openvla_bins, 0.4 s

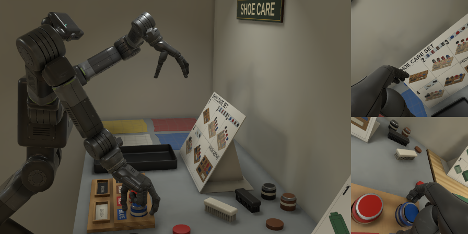R -107 265 1192, 0 97 25, 98 5 -19, 68, tips 15 5 125, 24 88 125, 6 88 126, -10 40 66, -21 39 60. L -17 -164 1600, 0 97 26, -99 3 -14, 96, tips 15 12 123, 21 -106 124, 4 -106 125, -13 -107 122, -28 -104 102. Base. Camera 602, 0 -97 -25

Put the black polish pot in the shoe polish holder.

128 103 121 128 128 128 180 128 128 128 128 128 128 128 128 128 128 128 128 128 128 128 128 128 128 128 128 128 255 128 128 128 128 128 128 128 128 128 128 128 128 128 128 128 128 128 128
